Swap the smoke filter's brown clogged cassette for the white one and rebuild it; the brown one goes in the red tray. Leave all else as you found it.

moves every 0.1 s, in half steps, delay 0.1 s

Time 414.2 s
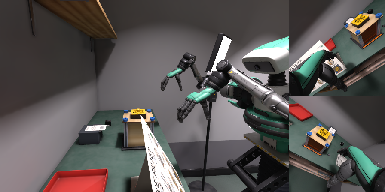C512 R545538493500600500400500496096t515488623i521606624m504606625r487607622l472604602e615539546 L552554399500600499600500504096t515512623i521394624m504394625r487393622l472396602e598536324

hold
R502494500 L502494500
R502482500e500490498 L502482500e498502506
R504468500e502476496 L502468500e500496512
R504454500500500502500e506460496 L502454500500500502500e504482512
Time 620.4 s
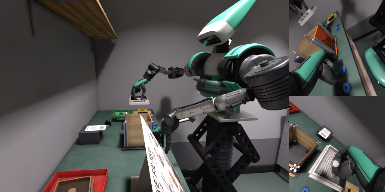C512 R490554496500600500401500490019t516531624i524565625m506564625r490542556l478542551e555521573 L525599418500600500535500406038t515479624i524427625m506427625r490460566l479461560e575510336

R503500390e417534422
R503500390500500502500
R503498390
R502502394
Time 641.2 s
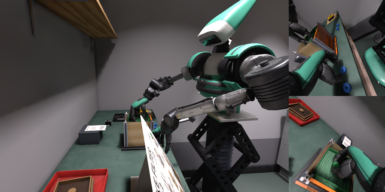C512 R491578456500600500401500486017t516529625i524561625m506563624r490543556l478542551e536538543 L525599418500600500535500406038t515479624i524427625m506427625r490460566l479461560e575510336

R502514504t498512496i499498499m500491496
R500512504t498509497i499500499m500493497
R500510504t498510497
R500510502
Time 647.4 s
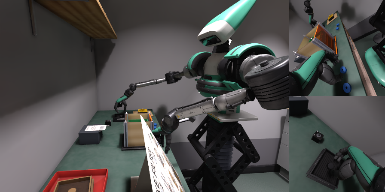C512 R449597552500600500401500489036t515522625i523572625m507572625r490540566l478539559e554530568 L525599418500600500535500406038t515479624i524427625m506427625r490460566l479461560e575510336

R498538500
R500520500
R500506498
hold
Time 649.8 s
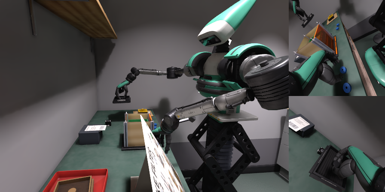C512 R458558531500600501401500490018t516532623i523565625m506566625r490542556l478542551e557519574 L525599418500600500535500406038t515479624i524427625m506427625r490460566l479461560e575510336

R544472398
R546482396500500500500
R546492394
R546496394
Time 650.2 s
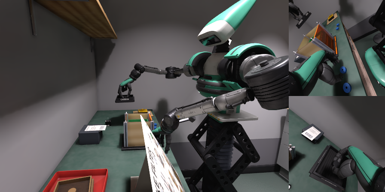C512 R469555507500600501401500490018t516532623i523565625m507566625r490542556l478542551e553519571 L525599418500600500535500406038t515479624i524427625m506427625r490460566l479461560e575510336

R546498394
R548496394
R546496394e454514453
R546498394500500500500e451514445
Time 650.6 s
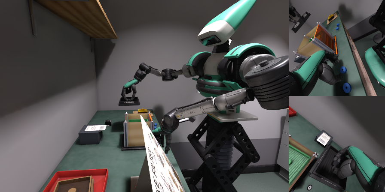C512 R477554487500600500401500490018t516532623i523565625m507566625r490542556l478542551e544523563 L525599418500600500535500406038t515479624i524427625m506427625r490460566l479461560e575510336

R546498394e452518439
R548500394e452518431
R546504398e457516428
R541510407e463516428
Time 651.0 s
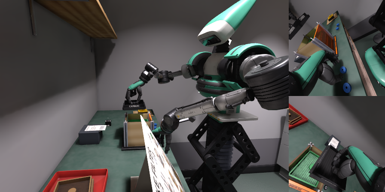C512 R487555465500600501401500490018t516532623i523565625m507566625r490542556l478542551e534526549 L525599418500600500535500406038t515479624i524427625m506427625r490460566l479461560e575510336

R528514440e478512454
R512516477498500500500
R502524498
R500530502
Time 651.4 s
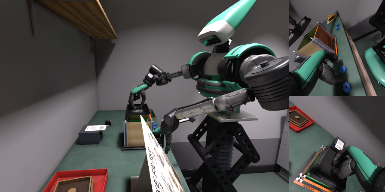C512 R491559457500600500401500490018t516532623i523565625m507566625r490542556l478542551e532529543 L525599417500600500535500406038t515479624i524427625m506427625r490460566l479461560e575510336

R500522502
hold
hold
hold
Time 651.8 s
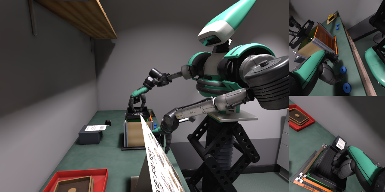C512 R490562457500600500401500490018t516532623i523565625m507566625r490542556l478542551e532530543 L525599418500600500535500406038t515479624i524427625m506427625r490460566l479461560e575510336

hold
Rt500512497i499494498m499491496r499501500
hold
hold
R504504498
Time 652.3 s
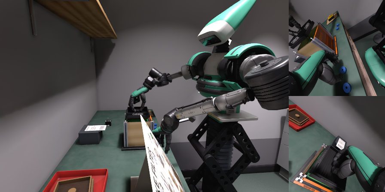C512 R490562458500600500401500490018t516531624i523564625m506565625r490543556l478542551e532530543 L525599418500600500535500406038t515479624i524427625m506427625r490460566l479461560e575510336

R506510497502500502500
R507512495
R504512496
R502510498t500513496m500493498
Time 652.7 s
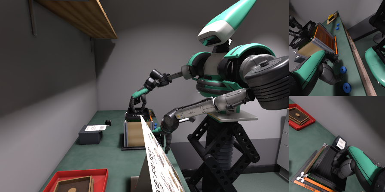C512 R491564457499600501401499490018t516531624i523564625m506565625r489543556l478542551e533531542 L525599418500600500535500406038t515479624i524427625m506427625r490460566l479461560e575510336

R502508500
R502508500
R500508500
R500508500
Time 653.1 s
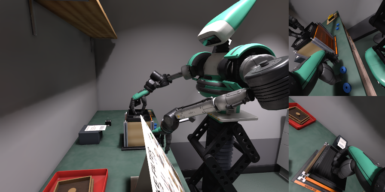C512 R492566457499600501401500490018t515531624i523564625m506565625r489543556l478542551e533532543 L525599418500600500535500406038t515479624i524427625m506427625r490460566l479461560e575510336

R500508500
hold
hold
hold
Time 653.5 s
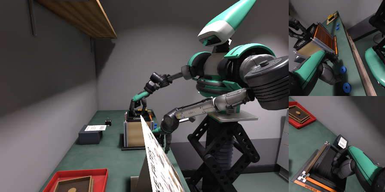C512 R491568457499600501401499490018t515531624i523564625m506565625r489543556l478542551e533533543 L525599418500600500535500406038t515479624i524427625m506427625r490460566l479461560e575510336

R500500500
hold
hold
hold
R502514502
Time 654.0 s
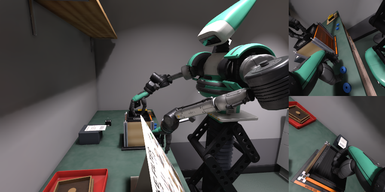C512 R491568457499600501401499490018t515531624i523564625m506565625r489543556l478542551e533533543 L525599418500600500535500406038t515479624i524427625m506427625r490460566l479461560e575510336

R502530502
R500534502
R500524500
R500512500
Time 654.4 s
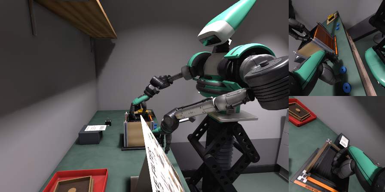C512 R491574457499600501401500490018t515531624i523564625m506565625r489543556l478542551e535535543 L525599418500600500535500406038t515479624i524427625m506427625r490460566l479461560e575510336

hold
hold
R502498500m501492496
hold
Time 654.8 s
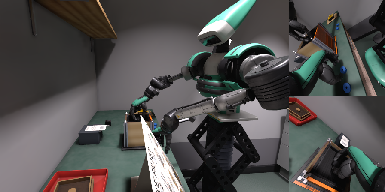C512 R491575457499600501401499490018t515531624i523564625m506566625r489543556l478542551e535535543 L525599418500600500535500406038t515479624i524427625m506427625r490460566l479461560e575510336

hold
R500500500t500507498i500498499m499496498
Rt500501500i499500500m499500500
Rt500499500i500501500m499501500
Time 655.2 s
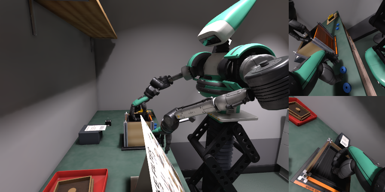C512 R491575457499600501401500490020t515531624i523565625m506566625r489543556l478542551e535536543 L525599418500600500535500406038t515479624i524427625m506427625r490460566l479461560e575510336

Rt500498500i500501500m500501500
Rt500498500i500502500m500502500
Rt500497500i500503500m500502500
Rt500493500i500506500m500505500r500499502l501498502
Ri500504500m500503500r500498506l501498503
Rt500495500m500502500r500500505l501498504
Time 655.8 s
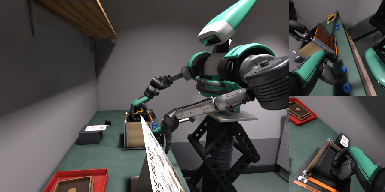C512 R491575457499600501401499490033t515524624i523571625m506572625r490541559l479540553e535535543 L525599418500600500535500406038t515479624i524427625m506427625r490460566l479461560e575510336

Ri500501500r500499503l500499505
R500490500r500500502
R500476500r500500502l500500504
R500460500r500500502l501500502e490478501
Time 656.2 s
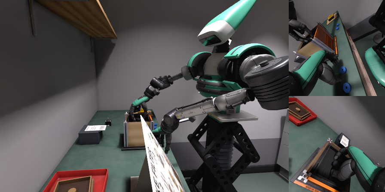C512 R491574457499600501401499490035t515522624i523572625m506572625r490541563l478539558e534535543 L525599418500600500535500406038t515479624i524427625m506427625r490460566l479461560e575510336

R500448500r500500502
R500450502r500500502
R500466500
R500480522r500499501
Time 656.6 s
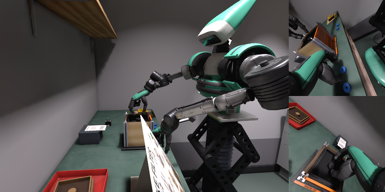C512 R491564457499600500401499490035t515522624i523572625m506572625r490541565l479539559e532531543 L525599418500600500535500406038t515479624i524427625m506427625r490460566l479461560e575510336

R500484560
R501486595
R504492609
R503498613
